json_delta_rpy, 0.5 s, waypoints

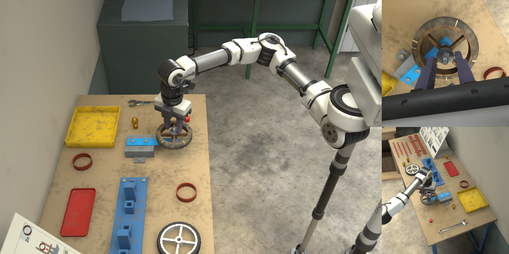R 738 -137 109, 0 0 -100, -87 50 0, 33. Base. Camera 698 799 1013, -1 -72 -69, -100 2 0

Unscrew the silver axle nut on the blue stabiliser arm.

{"arm": {"position": {"x": -0.1, "y": 0.1, "z": -3.9}, "rotation": {"roll": 0.0, "pitch": -0.1, "yaw": 0.0}, "grip": 0.00}}
